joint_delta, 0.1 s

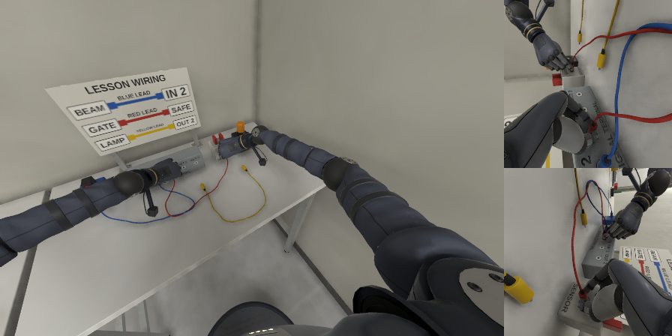R joints 67 22 -70 55 110 -42 -115, 734 -55 51, 71 22 -67, -30 96 0, 4, tips 16 32 124, 16 57 126, 7 45 62, -10 43 56, -22 42 50. L joints 72 47 -90 96 34 -29 -10, 665 170 51, 71 22 -67, -30 95 0, 4, tips 17 -32 124, 17 -57 126, 6 -45 62, -11 -44 55, -22 -42 51. Torso joints 688. Base. Camera 129 -22 552, 68 -19 -71, -26 -96 0

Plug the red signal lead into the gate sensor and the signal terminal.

R501501499502499500502502t500497500i500502500m500500500r500499500l500500500 L502500499500502500499502t500502500i501497500m500500501r500500500l500500500 B500500500
